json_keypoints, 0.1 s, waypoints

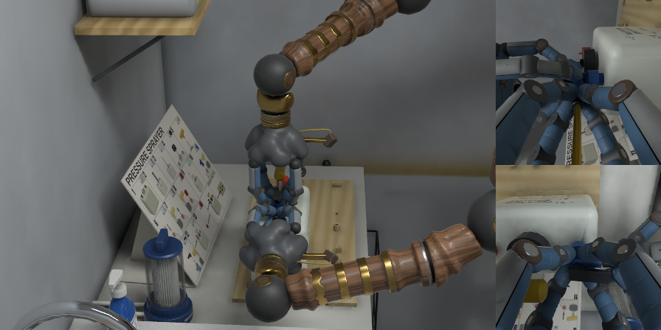R 556 362 232, 0 -3 -100, 36 93 -2, 14, tips 0 -18 178, 17 -4 177, -3 16 176, -17 -2 177. L 531 413 223, 45 -89 -2, -64 -30 -71, 6, tips 0 12 178, 13 0 177, 0 -14 178, -13 1 178. Base. Camera -190 1672 1084, 47 -76 -45, -86 -52 -3
{"right": {"points": [556.0, 365.4, 352.1, 550.3, 346.3, 232.5, 562.7, 378.3, 231.7], "thumb": [0.0, -18.4, 178.3], "index": [16.9, -4.5, 176.6], "middle": [-2.5, 15.5, 176.3], "ring": [-16.9, -2.4, 177.4]}, "left": {"points": [476.9, 520.8, 225.4, 522.2, 409.5, 213.6, 538.9, 417.4, 232.4], "thumb": [0.0, 11.6, 177.8], "index": [13.0, -0.3, 177.3], "middle": [-0.1, -14.3, 178.3], "ring": [-12.8, 1.2, 178.2]}, "base": [0.0, 0.0, 0.000]}

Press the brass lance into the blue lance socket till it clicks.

{"right": {"points": [554.8, 360.9, 344.9, 551.7, 351.1, 224.9, 559.0, 370.5, 224.9], "thumb": [0.0, 10.4, 159.2], "index": [-19.5, 0.5, 149.8], "middle": [0.4, -19.2, 149.2], "ring": [21.0, 0.2, 149.0]}, "left": {"points": [478.0, 522.0, 226.1, 523.8, 411.1, 216.3, 536.7, 417.0, 230.4], "thumb": [0.0, -15.9, 158.2], "index": [-24.7, -0.2, 146.7], "middle": [-0.1, 26.5, 146.5], "ring": [28.0, 0.0, 145.4]}, "base": [0.0, 0.2, 0.000]}
